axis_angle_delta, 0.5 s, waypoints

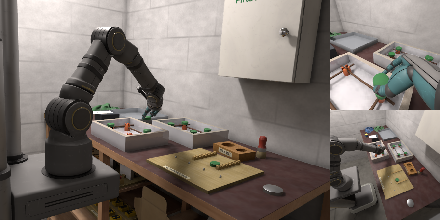R 526 267 946, -13 65 -75, 98 20 1, 21, tips 12 15 104, 12 60 105, 6 38 53. Camera -231 -779 1199, 63 76 -17, 78 -63 6

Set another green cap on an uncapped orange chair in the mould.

position: 1.9 13.5 -2.1; rotation: -0.09 -0.13 0.99 3.5; gripper: 0.6; thumb: 0.1 1.2 -0.2; index: 0.2 -1.1 -0.3; middle: 0.0 0.0 0.0
